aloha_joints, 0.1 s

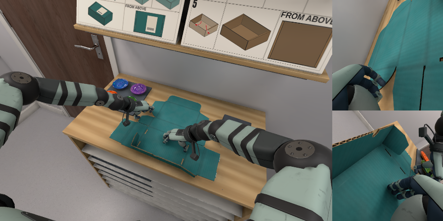R joints 99 24 47 87 12 -20 -101, 503 -48 13, 2 2 -100, 10 99 2, 81, tips 13 -8 102, 18 89 104, 4 90 105, -11 90 102. L joints 92 34 52 80 9 6 -84, 616 150 4, 19 0 -98, -74 65 -15, 33, tips 13 -8 92, 12 -71 93, 5 -37 62, -9 -34 56. Torso joints 781. Base. Camera 153 -125 645, 62 22 -75, 36 -93 2
[1.601, 0.591, 0.900, 1.400, 0.154, 0.097, -1.468, 0.41, 0.013, -0.008, 0.092, 0.012, -0.071, 0.093, 0.005, -0.037, 0.062, -0.009, -0.034, 0.056, 1.723, 0.417, 0.813, 1.510, 0.212, -0.351, -1.761, 1.00, 0.013, -0.008, 0.102, 0.018, 0.089, 0.104, 0.004, 0.090, 0.105, -0.011, 0.090, 0.102, 0.781, 0.000, 0.000, 0.000]

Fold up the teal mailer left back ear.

[1.591, 0.586, 0.899, 1.391, 0.145, 0.096, -1.470, 0.43, 0.013, -0.006, 0.093, 0.013, -0.070, 0.093, 0.005, -0.036, 0.062, -0.009, -0.034, 0.056, 1.700, 0.398, 0.802, 1.484, 0.221, -0.359, -1.762, 1.00, 0.014, -0.006, 0.103, 0.018, 0.089, 0.104, 0.004, 0.088, 0.107, -0.011, 0.090, 0.102, 0.779, 0.000, 0.000, 0.000]
